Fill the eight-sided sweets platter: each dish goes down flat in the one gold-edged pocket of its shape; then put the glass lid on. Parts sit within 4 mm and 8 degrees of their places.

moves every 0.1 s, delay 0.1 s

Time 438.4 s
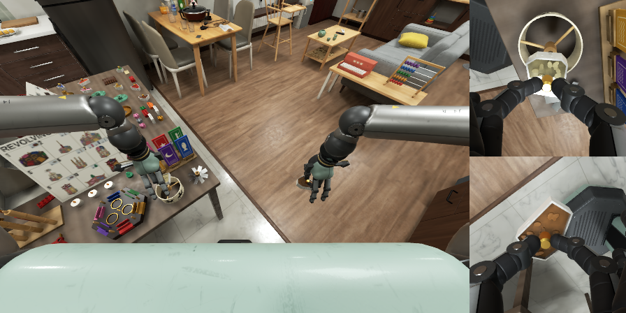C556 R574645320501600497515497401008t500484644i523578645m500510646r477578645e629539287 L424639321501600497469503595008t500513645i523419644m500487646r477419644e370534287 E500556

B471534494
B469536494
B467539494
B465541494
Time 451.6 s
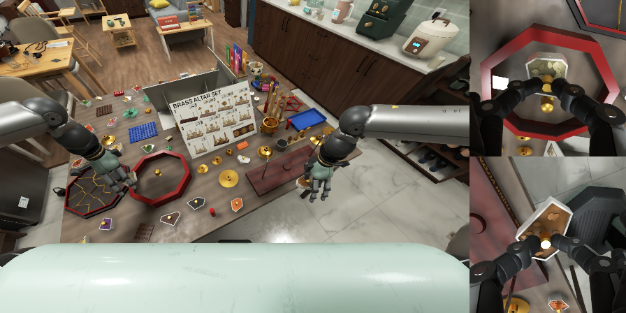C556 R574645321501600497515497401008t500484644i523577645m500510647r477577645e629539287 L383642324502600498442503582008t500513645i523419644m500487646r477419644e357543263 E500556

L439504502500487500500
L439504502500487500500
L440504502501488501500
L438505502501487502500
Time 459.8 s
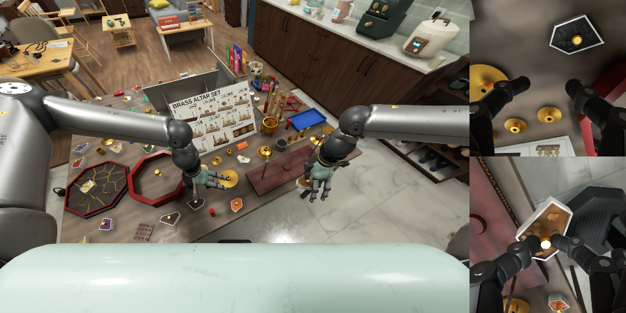C556 R574644321501600497515497401008t500484644i523577645m500510647r477577645e628539286 L465652317502600500400502498036t500528645i523397629m500474646r477397629e397549313 E500556

L521499523500545500500
L521499523500545500500e529491512
L522499523500545500500e530491511
L522499523501545500500e530490510
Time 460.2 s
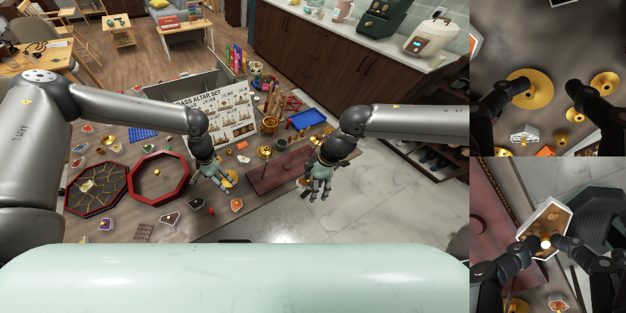C556 R574644321501600497515497401008t500484644i523577645m500510647r477577645e628539286 L474653327501600498420502560036t500528645i523397629m500474646r477397629e409547319 E500556

L522500521501544500500e531493508
L522498523501545499500e533489507
L521500522500545500500
L522497524500545500500
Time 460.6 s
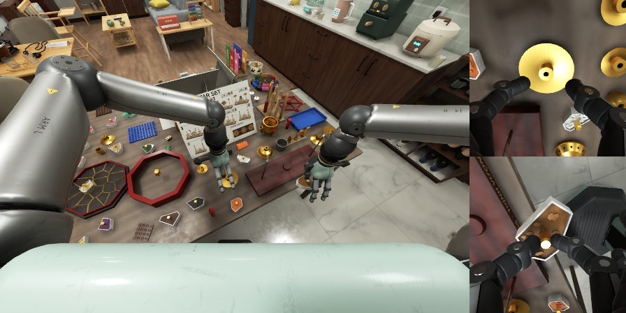C556 R574644320501600497515497401008t500484644i523577645m500510647r477577645e628539286 L484653337500600498475502597036t500528645i523397629m500474646r477397629e422542322 E500556

L521500521500544500500
L522499523500544499500
L521499522500545500500
L521499522501545500500
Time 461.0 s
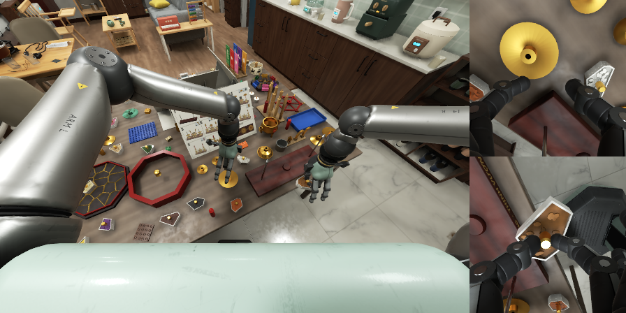C556 R574645320501600497515497401008t500484644i523577645m500510647r477577645e628539286 L494653348499600497540503591036t500528645i523397629m500474646r477397629e437539323 E500556

L522499522501545499500
L522499523501545499500e532508497
L521501523501545500500e530519497
L519506520500541500500e529526497
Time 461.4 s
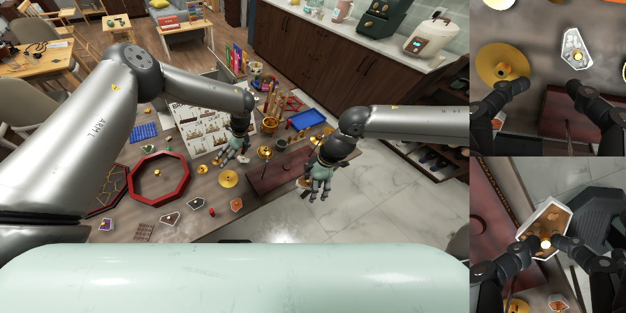C556 R574645320501600497515497401008t500484644i523577645m500510647r477577645e628539286 L505653359498600499592502538036t500528645i523397629m500474646r477397629e456541322 E500556

L513516513500528500500e523533496
L505524505501513500500e513534497
L500518500501505500500e507522498
L499506499
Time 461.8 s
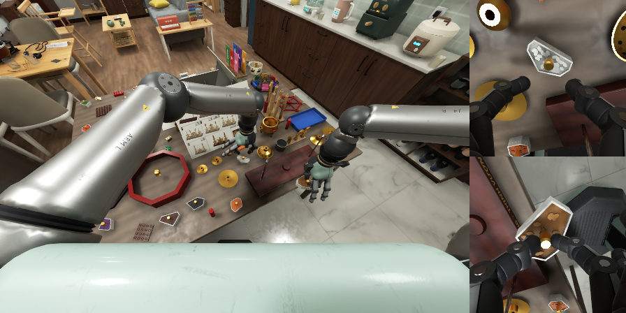C556 R574645320501600497515497401008t500484644i523577645m500510647r477577645e627539286 L510660364497600499600503505036t500528645i523397629m500474646r477397629e461551321 E500556

hold
hold
hold
hold
